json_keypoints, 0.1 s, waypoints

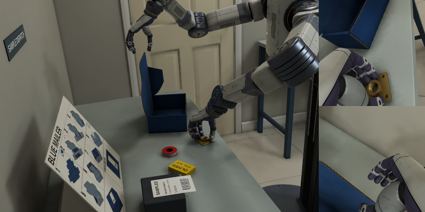R 647 -22 1120, -4 0 -100, 100 8 -4, 47, tips 15 16 124, 21 77 125, 4 78 125, -12 78 122, -27 81 109. L 424 201 819, 2 -2 -100, -68 73 -3, 31, tips 14 -18 125, 21 -65 126, 4 -64 125, -13 -65 121, -28 -65 109. Base. Camera 513 1348 1440, 6 -92 -39, -100 -2 -9
{"right": {"points": [651.8, -23.0, 1240.2, 614.2, -25.1, 1121.5, 680.5, -19.9, 1119.1], "thumb": [14.9, 16.1, 124.2], "index": [20.7, 77.2, 125.4], "middle": [4.2, 78.1, 125.0], "ring": [-12.0, 78.2, 122.0], "little": [-27.0, 80.7, 109.0]}, "left": {"points": [420.9, 204.1, 939.4, 406.4, 220.1, 818.6, 441.1, 182.5, 820.3], "thumb": [14.5, -18.1, 124.6], "index": [21.3, -64.5, 125.8], "middle": [3.9, -64.0, 125.2], "ring": [-12.6, -64.8, 121.4], "little": [-27.8, -65.0, 109.1]}, "base": [0.0, 0.0, 0.000]}

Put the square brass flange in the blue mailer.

{"right": {"points": [652.1, -22.8, 1240.1, 614.3, -24.9, 1121.4, 680.9, -19.7, 1119.0], "thumb": [15.0, 15.8, 124.2], "index": [20.7, 76.3, 125.4], "middle": [4.2, 77.4, 125.0], "ring": [-12.0, 78.0, 122.0], "little": [-27.0, 80.5, 109.0]}, "left": {"points": [420.7, 204.6, 937.6, 407.4, 219.2, 817.0, 439.0, 185.0, 818.3], "thumb": [15.0, -19.3, 124.4], "index": [21.3, -60.0, 125.7], "middle": [3.9, -60.6, 125.1], "ring": [-12.6, -62.1, 121.3], "little": [-27.7, -61.7, 109.1]}}
